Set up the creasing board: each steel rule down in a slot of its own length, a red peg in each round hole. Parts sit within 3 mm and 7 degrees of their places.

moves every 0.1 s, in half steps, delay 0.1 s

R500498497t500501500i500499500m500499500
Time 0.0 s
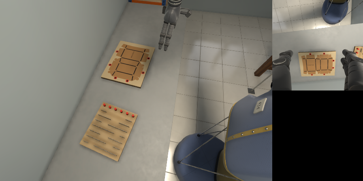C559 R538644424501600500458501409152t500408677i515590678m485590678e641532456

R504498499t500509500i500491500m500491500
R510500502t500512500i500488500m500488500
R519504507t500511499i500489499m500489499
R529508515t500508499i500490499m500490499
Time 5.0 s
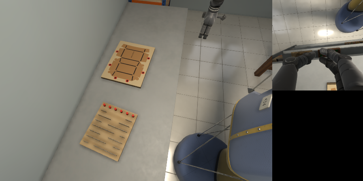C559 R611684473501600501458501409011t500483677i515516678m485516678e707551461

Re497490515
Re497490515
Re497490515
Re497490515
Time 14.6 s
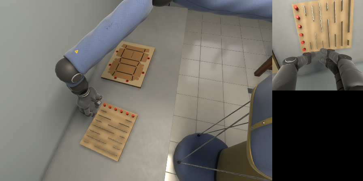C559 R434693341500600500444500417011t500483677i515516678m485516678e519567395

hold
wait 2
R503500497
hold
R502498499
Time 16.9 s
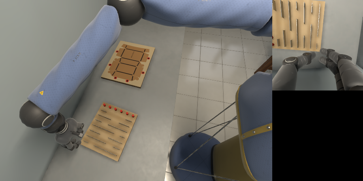C559 R417693301500600500461500408011t500483677i515516678m485516678e490567371

R503500497
R502526496
R500552494
R500560494
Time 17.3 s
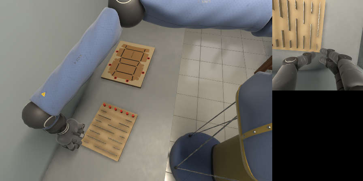C559 R417699301500600500461500408011t500483677i515516678m485516678e490571369

R499552496
R500530497
hold
hold
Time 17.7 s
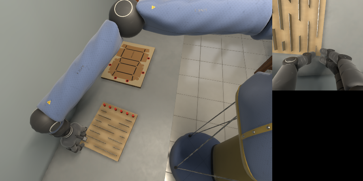C559 R417707301500600500461500408011t500483677i515516678m485516678e490576368

hold
R503498497
R506502500
R512506505501502502500
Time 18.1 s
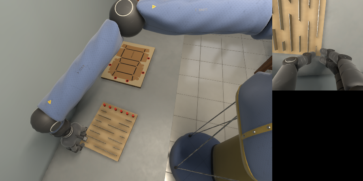C559 R417707301500600500461500408011t500483677i515516678m485516678e490577368

R512520505
R507540502e500526487
R503544497
R500526497
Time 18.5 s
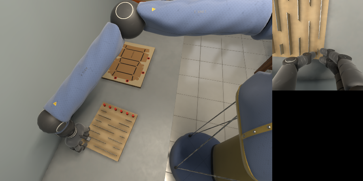C559 R419714302500600500460500408011t500483677i515516678m485516678e491579369

R502510499
R502504499
hold
hold
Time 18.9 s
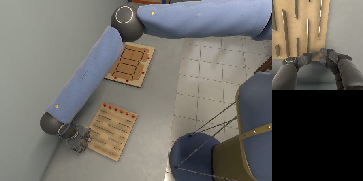C559 R419717302500600500460500408011t500483677i515516678m485516678e491582368

hold
hold
hold
R502498496
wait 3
R502500499
R502502499
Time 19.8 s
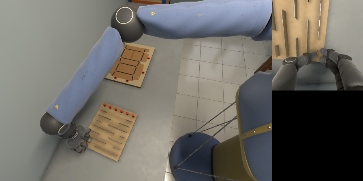C559 R419717302500600500460500408011t500483677i515516678m485516678e491582367

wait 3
R503500497
R503502497
hold
hold
Rt500505500i500495500m500495500
hold
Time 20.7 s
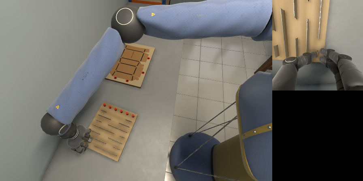C559 R419718302500600500460500408010t500483677i515516678m485516678e491583367

Rt500506500i500495500m500495500
Rt500506500i500495500m500495500
Rt500506499i500495500m500495500
Rt500505498i500498499m500498499
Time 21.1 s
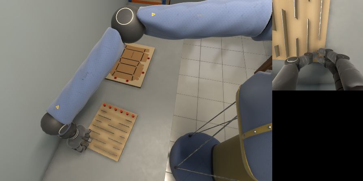C559 R419717302500600501460500408000t500487678i515510678m485510678e491582367

Rt500507497i500496498m500496498
Rt500510495i500494497m500493497
R502496496t500510495m500493497
R502488496i500493497m500493497
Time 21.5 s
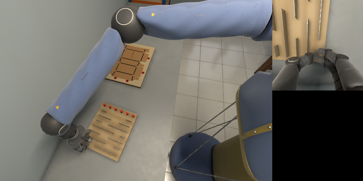C559 R419718302500600501460500408000t500489677i515509678m485509678e491582367

R502476499t500510496
R502464499
R505460503t500508497i500495498m500494498
R512458514500496500500t500506497i500496498m500495498
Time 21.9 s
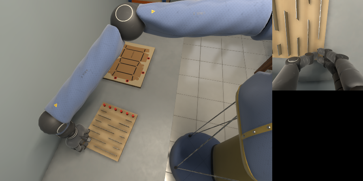C559 R419712301499600500460500408000t500489676i515509678m485509678e491578370

R518460534500492500500
R528468552500486500500i500495498e509470558
R539478574500480500500
R552486600501472502500
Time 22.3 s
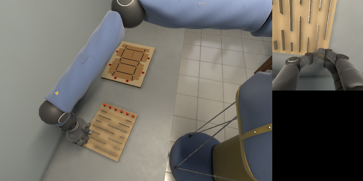C559 R424705311498600500468500405000t500489676i515509678m485509678e493571384

R560492614501468502500
R561496616500468500500t500508497i500494498m500494498e542470609
R563498615500468500500t500509496i500493497e545470600
R561496613501468502500m500493497e551474601
